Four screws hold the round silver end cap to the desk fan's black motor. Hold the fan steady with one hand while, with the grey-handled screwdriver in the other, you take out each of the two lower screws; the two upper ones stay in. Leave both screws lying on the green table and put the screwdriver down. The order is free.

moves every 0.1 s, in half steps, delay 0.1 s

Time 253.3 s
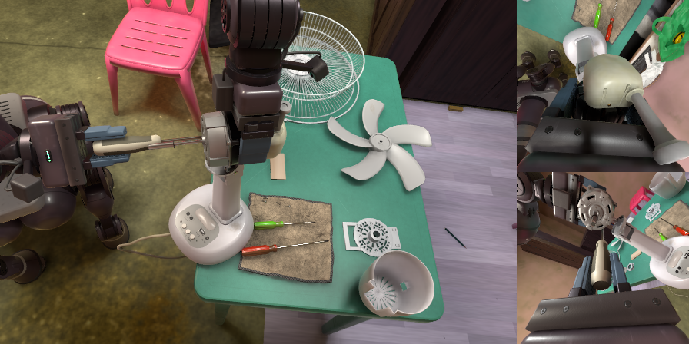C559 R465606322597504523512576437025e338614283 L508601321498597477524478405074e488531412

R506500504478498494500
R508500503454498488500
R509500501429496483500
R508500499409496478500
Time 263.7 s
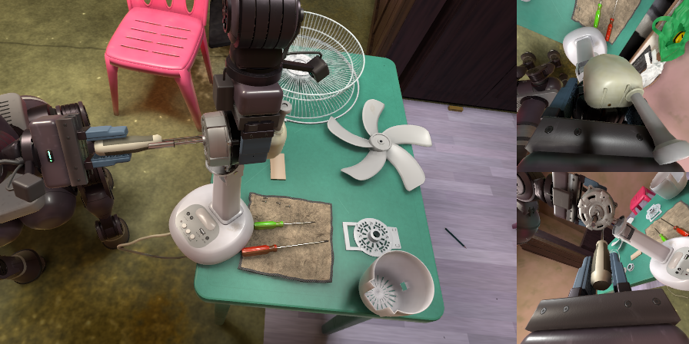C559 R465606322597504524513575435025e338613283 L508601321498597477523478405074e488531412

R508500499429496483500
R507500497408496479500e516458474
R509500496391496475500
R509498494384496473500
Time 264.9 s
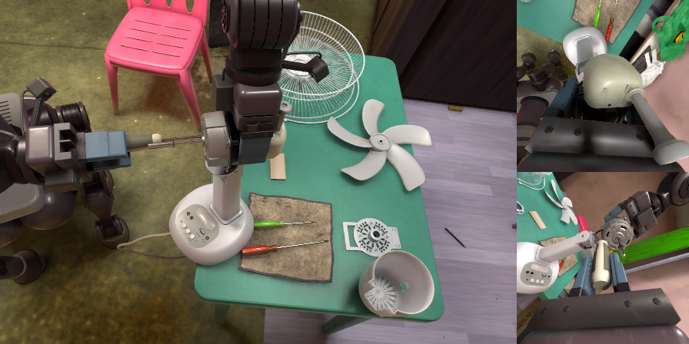C559 R466606319597504523506401491025e347582267 L508601321498597477523478405074e488531412

R507488502379496471500e549392511
R506490504380496468500e551396525
R507492506378496469500e553398537
R507492508380496470500e553406546
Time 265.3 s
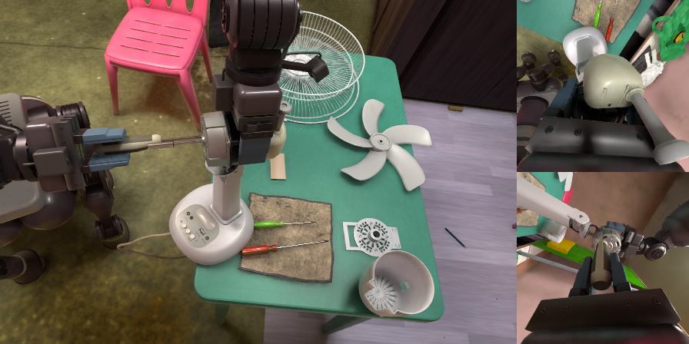C559 R466604319597503524486429569025e356561268 L508601321498597477523478405074e488531412

R506494510393496474500e548422550
R506496509412498479500e535450540
R498498505447498487500e511484513 L493496498
R490500497487498494500 L495496498500498506500
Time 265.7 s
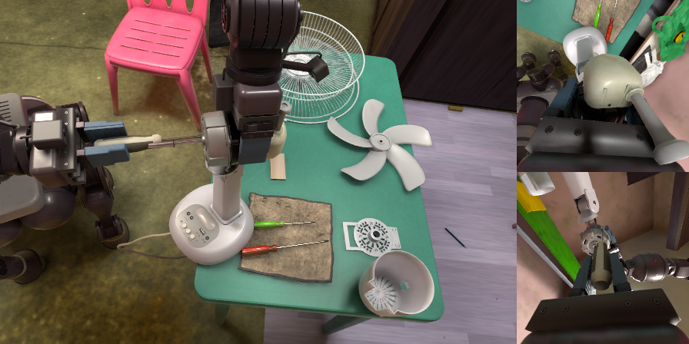C559 R465604321597504523477493597025e364544276 L508601322498597477523478405074e488531412

R490500491542500509500
R495498487587504519500 L497496499
R497500488609504525500 L496496500500500504500
R498502490614504526500e450594466
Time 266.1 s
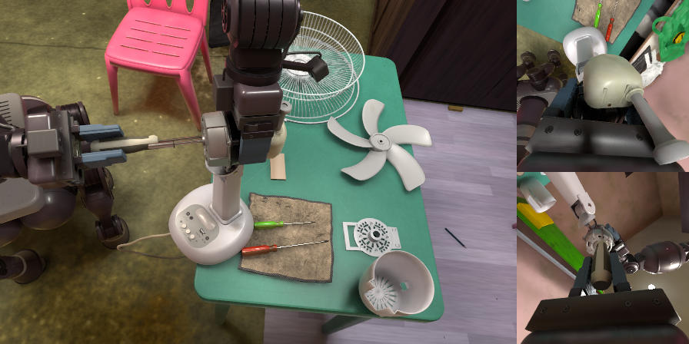C559 R464604319597503523481455587025e360552271 L508601321498597477524478405074e488531412

R500504494615504525500e455596479 L496496500
R500504496615504525500
R497508499614504528500
R497506499614504528500
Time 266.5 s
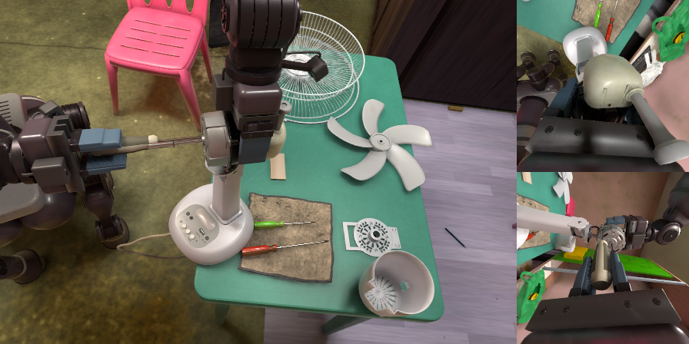C559 R465605318597503523497403525025e350572266 L508601322498597477524478405074e488531412

R499506503614504526500e468592517
R500508504614504526500
R498506507614506526500
R497506508615506525500
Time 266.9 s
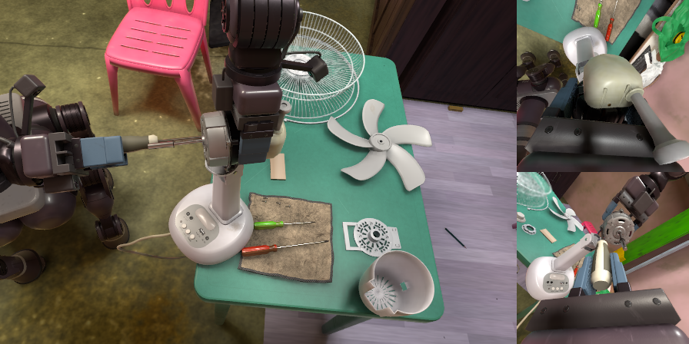C559 R465606318597504523516417446025e343591268 L508601321498597477524478405074e488531412

R497504508614504526500
R497504508614504526500
R497500508614504526500e491538525
R497500510614504526500
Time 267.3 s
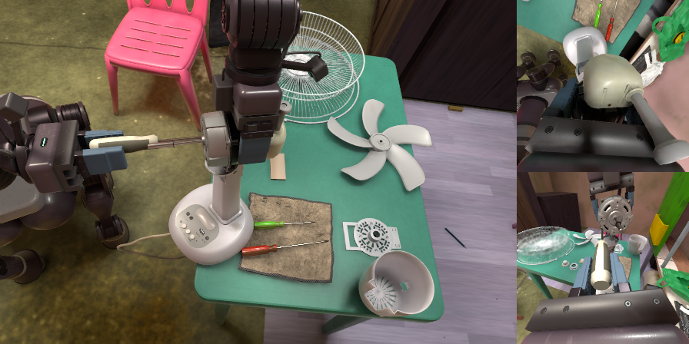C559 R464607320597504523523488404025e339604275 L508601321498597477524478405074e488531412

R498496507614504526500
R498496507609504525500
R498496505583504519500
R497498503555502513500
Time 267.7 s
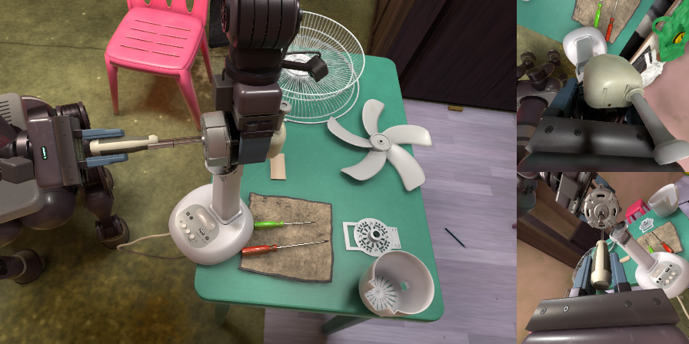C559 R464607321597504524516564425025e338612281 L508601321498597477524478405074e488531412

R499498503526500505500
hold
R500500500500500500500
hold
hold
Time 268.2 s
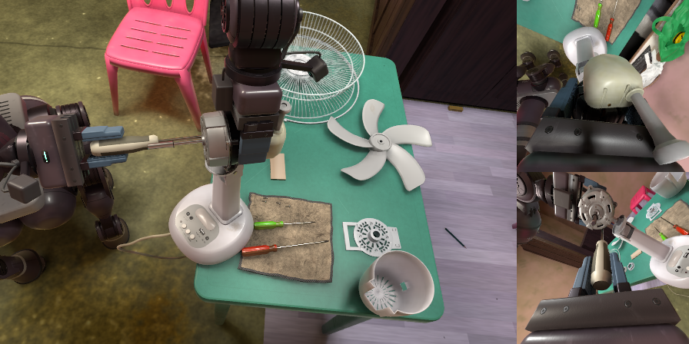C559 R464606322597504524512576437025e337614283 L508601321498597477524478405074e488531412

R503498501
R507498502
R510498504 L493496498500500506500
R510498504497500499500 L490496497
R508498503478500494500 L488496498500498506500
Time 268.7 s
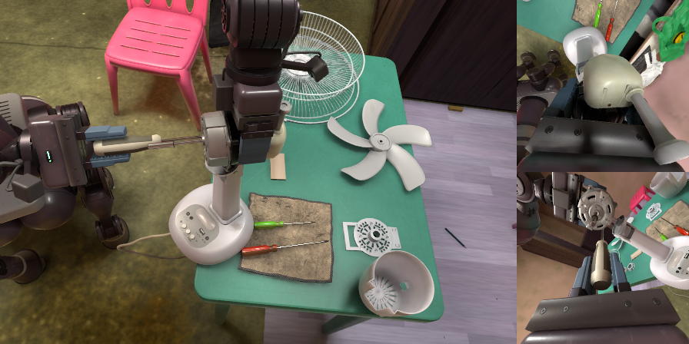C559 R465606322597504524512576437025e338614284 L508601322498597477524478405074e488531412

R507498502455498490500
R508500499429496483500
R509500496409496476500
R509500496392496472500
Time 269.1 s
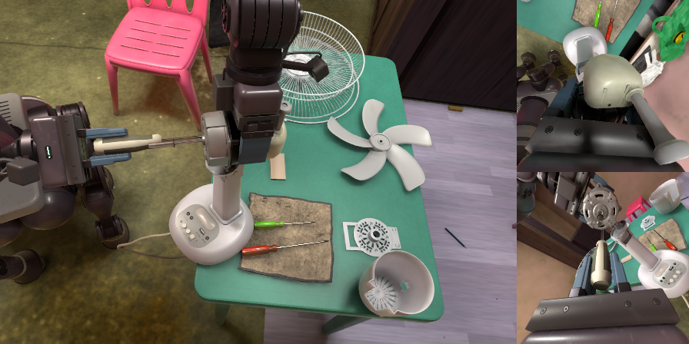C559 R465607321597505524518554418025e339611281 L508601322498597477524478405074e488531412

R509496496383496471500e518454474
R509494494379496471500
R509492494379496471500
R509492496380496470500
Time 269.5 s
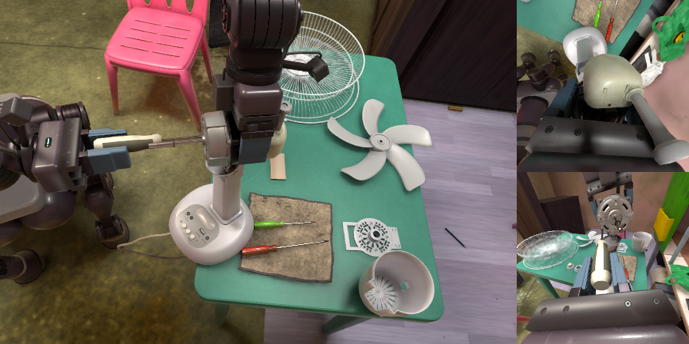C559 R465607320597504524524475406025e341602275 L508601322498597477524478405074e488531412

R509490496380496470500
R509488496378496469500e530428477
R507488497378496469500e534414478
R508488499378496469500e537406485
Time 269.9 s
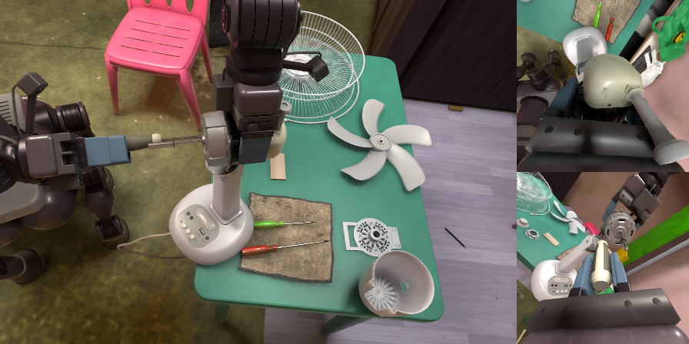C559 R466606319597504523514409460025e344590269 L508601322498597477524478405074e488531412

R507488502380496468500e542402496
R507488502380496468500e547394505
R508490503380496468500e552396516 L490496497
R507490508380496468500e552400529
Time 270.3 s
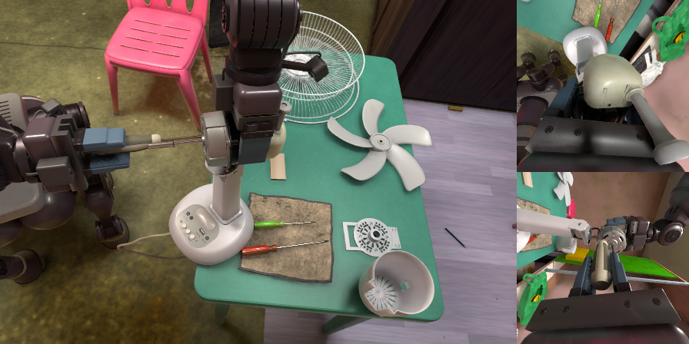C559 R466605319597504524493410543025e352569267 L508601322498597477524478405074e488531412

R506492510382498469500e552406539
R506494510393498474500e548418545
R504496511411496477500e540440542
R497498503447496485500e520464524 L493496498500498506500
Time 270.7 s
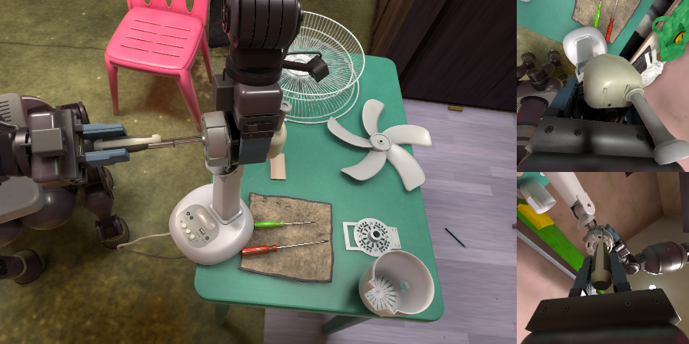C559 R465604320597504523479473594025e361549273 L508601322498597477524478405074e488531412

R491500499487498494500 L495496498
R491500493542500509500 L497496499500500504500
R495500487588504521500e459560456
R499500486609504525500e453580456
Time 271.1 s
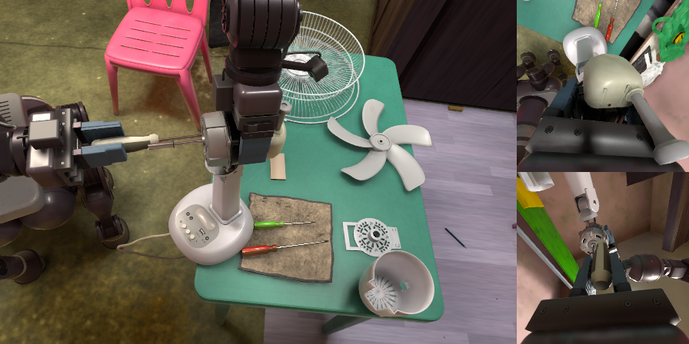C559 R464604321597503524477484596025e362547274 L508601322498597477524478405074e488531412

R499502492614504526500e454592465
R498504494614504528500e453600474
R499506496616504527500
R499504498615504525500e458602497
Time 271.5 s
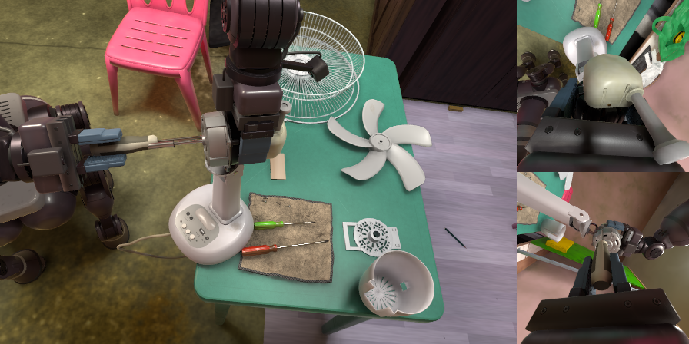C559 R464604318597504523490416554025e352566266 L508601322498597477524478405074e488531412

R498506501614504526500
R499506503614504526500
R497508503614504528500
R498506505614504528500
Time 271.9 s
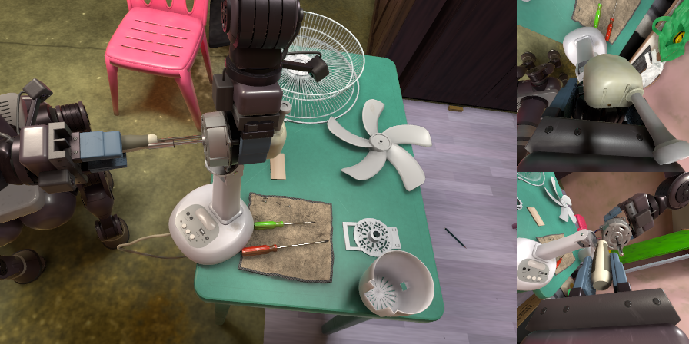C559 R464605318597503523510404474025e344586267 L508601321498597477524478405074e488531412

R498504507614504526500e481562529
R498506507614506526500
R497504508614506526500
R497502510614504526500
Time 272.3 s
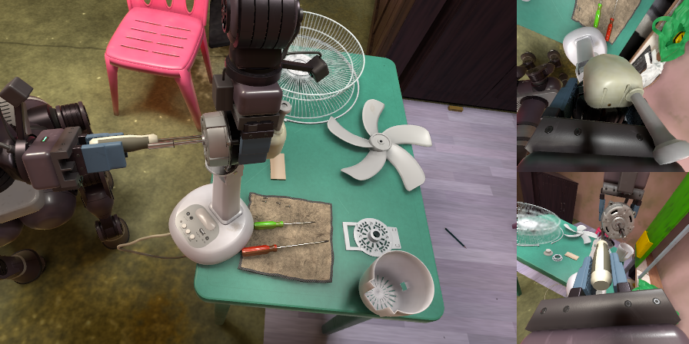C559 R464607319597504523523457413025e340600273 L508601321498597477524478405074e488531412

R497500510614504526500
R497498508614504526500
R497496508609504525500
R497496503583502519500e496522517
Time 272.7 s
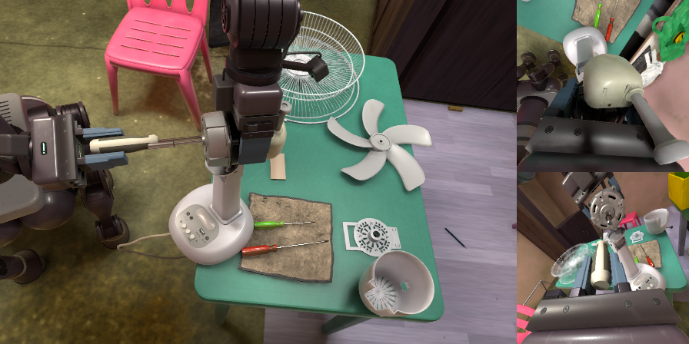C559 R464607321597504523520540410025e338610280 L508601321498597477524478405074e488531412

R499496503552502512500
R500498500526502505500
R499498503510500503500
hold
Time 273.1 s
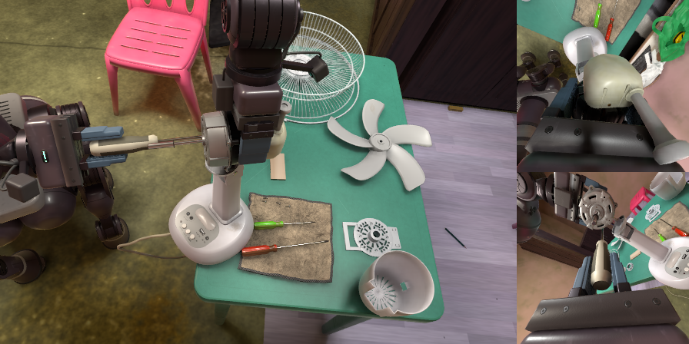C559 R464606321597504524513576436025e337614283 L508601321498597477524478405074e488531412

hold
R504500500
R509500501 L496496500
R510498504 L493496498500500506500
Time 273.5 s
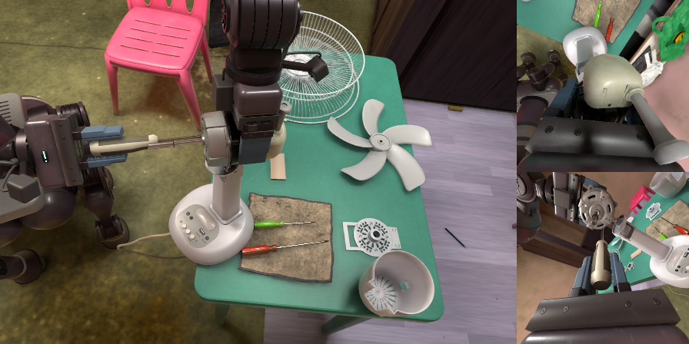C559 R464606322597504524512576437025e337613282 L508601321498597477524478405074e488531412

R508498503496500500500 L490496497500498506500
R508498503479500495500
R507500502455498490500
R508500499428498481500
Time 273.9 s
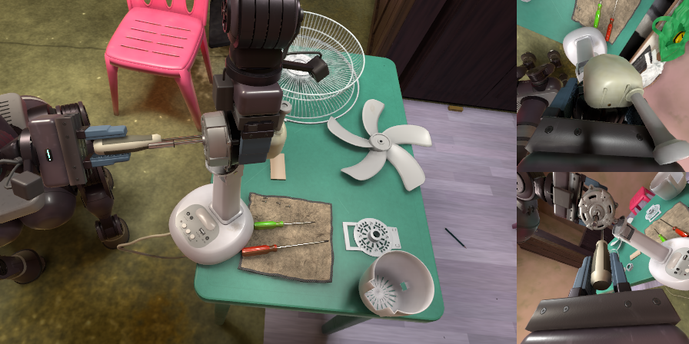C559 R465606322597504524513573432025e338613282 L508601321498597477524478405074e488531412

R509500496407496477500
R509498496393496474500
R509498496384496473500
R509496496379496471500e520450475
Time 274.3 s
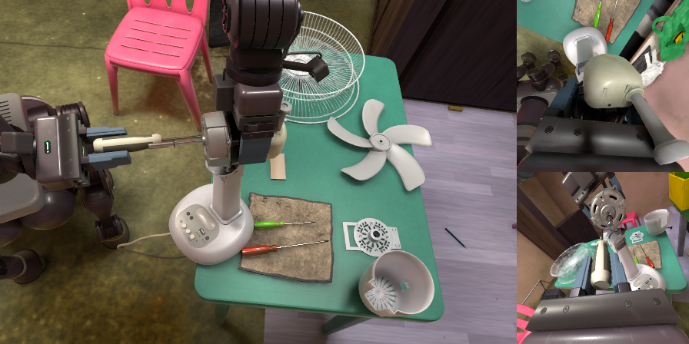C559 R465607321597505523522519404025e340607278 L508601321498597477524478405074e488531412

R509494494379494471500e521442472
R509490494379494471500e524438473
R509490496378494469500e525436477
R508488499378496469500
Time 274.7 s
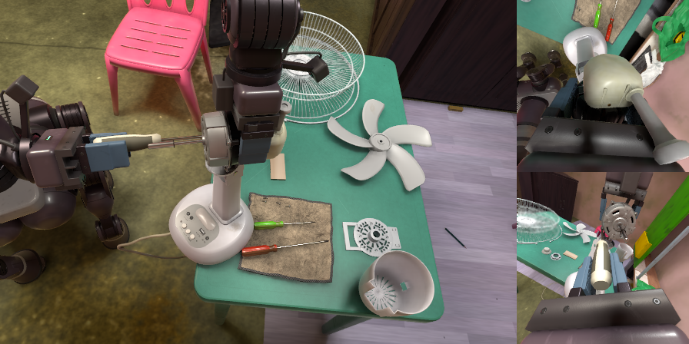C559 R465607319597505523521436426025e342596271 L508601321498597477524478405074e488531412

R508488499378496469500
R508488499378494469500e539408489
R509488501380494468500e544400497
R508488503380496468500
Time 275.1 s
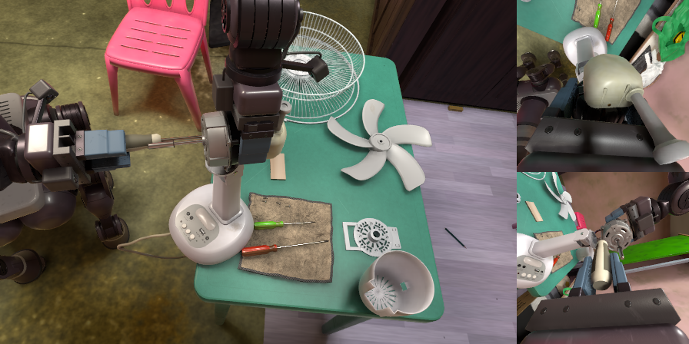C559 R466605319597504523504400502025e348579267 L508601321498597477524478405074e488531412

R507488506380496468500
R507490508378496469500e554398532
R506492509380496470500e554400545
R506494510393496474500e550418549
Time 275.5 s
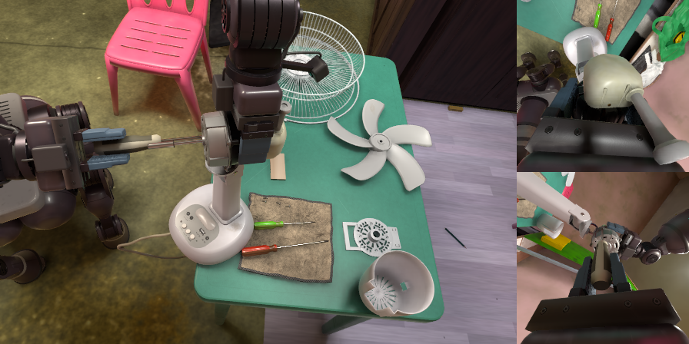C559 R465604319597504523484437576025e357557269 L508601321498597477524478405074e488531412

R506496510412496479500e539440545
R498498505447496487500e523466525 L493496498500498506500
R491500499487498494500 L495496498
R491500493542500507500 L497496499500500506500
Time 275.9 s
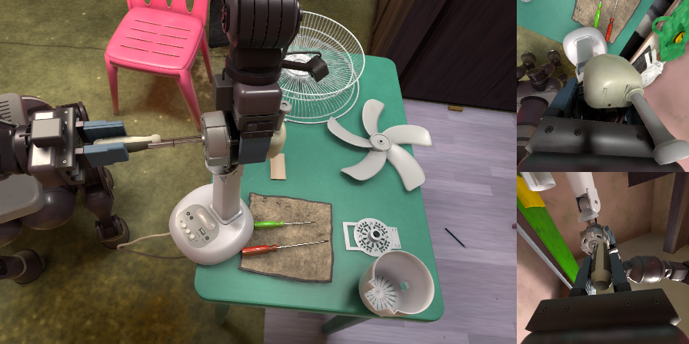C559 R465604321597504523477495597025e365544277 L508601322498597477524478405074e488531412

R495498487587504519500e459560456
R497500488609504525500e452578455
R499502492614504526500e453588463
R500504494616504527500e452598472
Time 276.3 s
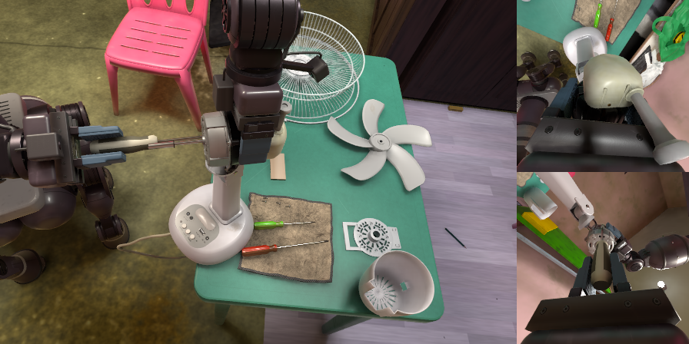C559 R464604319597503523482447583025e358554270 L508601321498597477524478405074e488531412

R500504494616504527500
R499504498614504526500e457602494
R496506501614504526500
R499506503615504525500
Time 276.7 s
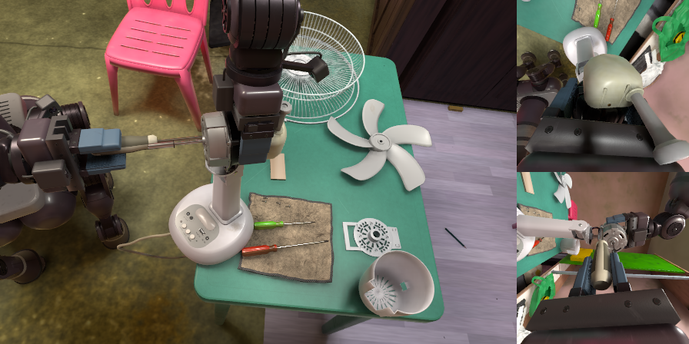C559 R464605318597504523500401516025e349575266 L508601321498597477524478405074e488531412

R497506503615506525500e470588521
R498506505614506526500
R498504507614504526500
R498506507614504526500
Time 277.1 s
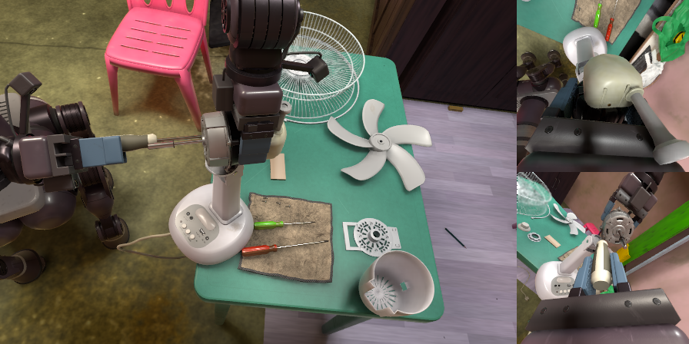C559 R464606319597504523517424438025e342593269 L508601321498597477524478405074e488531412

R496504506614504526500
R497502508614504526500
R497500510614504526500e491538525
R497496510614504526500e493534524
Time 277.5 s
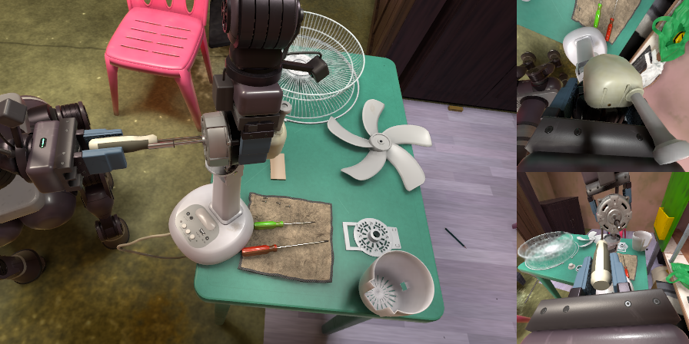C559 R464607320597504523523498403025e339606276 L508601321498597477524478405074e488531412

R498496507609504525500e494534528
R498496505584504521500
R498498501552502512500
R498498501526500505500
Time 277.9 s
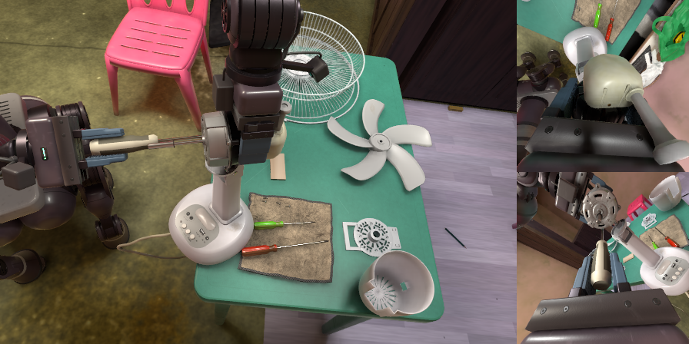C559 R464606321597504523514568428025e337612281 L508601321498597477524478405074e488531412

hold
hold
hold
R504500500 L496496500
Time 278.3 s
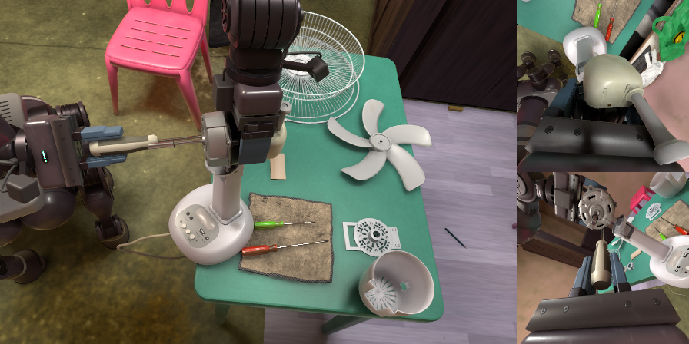C559 R464606322597504524513576437025e337613282 L508601321498597477524478405074e488531412

R510500503
R510498504 L493496498
R508498503497500499500 L491496499500498506500
R507498502479500495500
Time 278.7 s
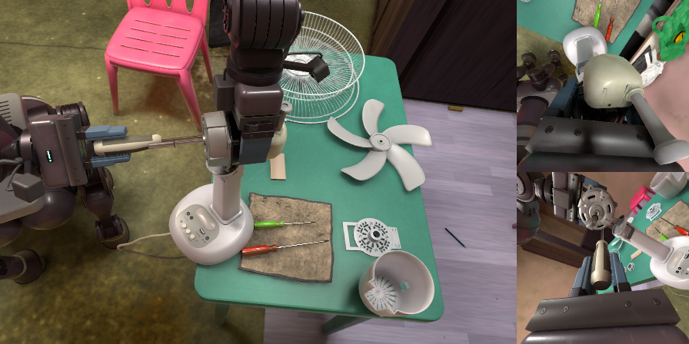C559 R465606322597504524512576436025e338613283 L508601321497597477523478405074e488531412

R507500502455498490500
R508500499428498481500
R509500496407496477500
R509498496391496475500
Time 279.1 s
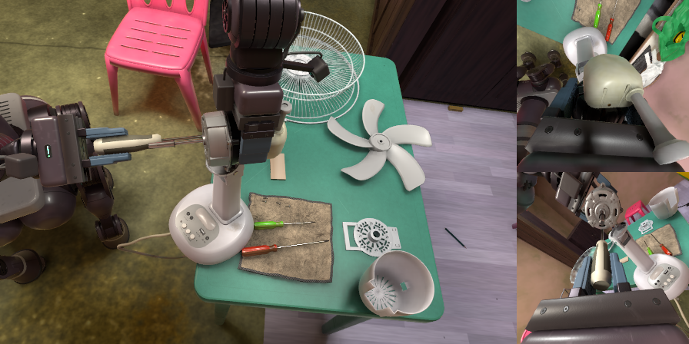C559 R465607321597504524519547414025e339611281 L508601322498597477524478405074e488531412

R509496494383496471500
R509496494380496470500e518452476
R509492494379496471500
R509490496379496471500
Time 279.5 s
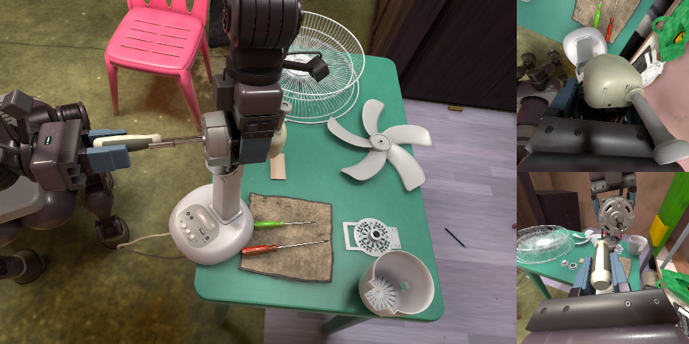C559 R465607320597505523523465409025e341602275 L508601322498597477524478405074e488531412

R509490496378494469500 L488496498
R507488497378494469500e530426479
R508488499378496469500e536410482
R508488499380496470500e541402488
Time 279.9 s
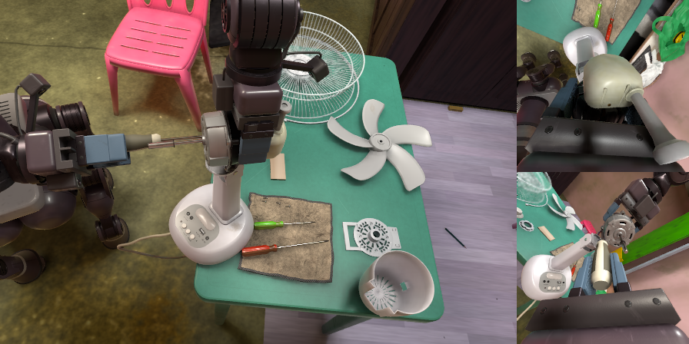C559 R465606319597504523511405470025e345588268 L508601322498597477524478405074e488531412

R507488502380494470500e544400497
R507488502378496469500e549394509
R506490504378496469500e552394522
R507490508378496469500e553398535
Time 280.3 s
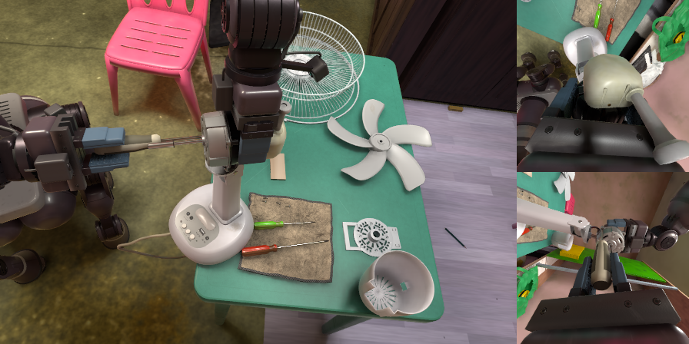C559 R465605319597504523491415552025e353567267 L508601321498597477524478405074e488531412

R507492508380496470500e552406544
R506494510393496474500e547422548
R506496509412496479500e539440545
R498498505447496487500 L492496497500498506500
